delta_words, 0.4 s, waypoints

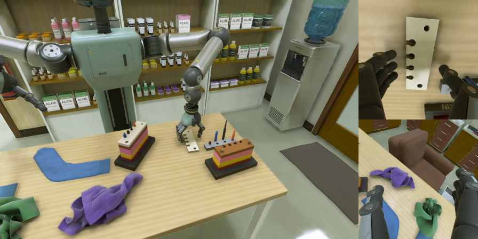R -477 318 482, 61 50 -62, -50 -36 -78, 126, tips 0 -75 145, 23 74 147, 0 74 147, -23 74 147. L 60 644 754, -1 100 0, 98 1 19, 77, tips 0 48 145, 23 -47 147, 0 -47 147, -23 -47 147. Base. Camera 1481, 1 58 81, 100 -1 0

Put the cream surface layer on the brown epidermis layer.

R right 0 tipaway 0 L down 10 away 1 tipaway 0 close 12t500492500i500507500m500507500r500507500 B500500500
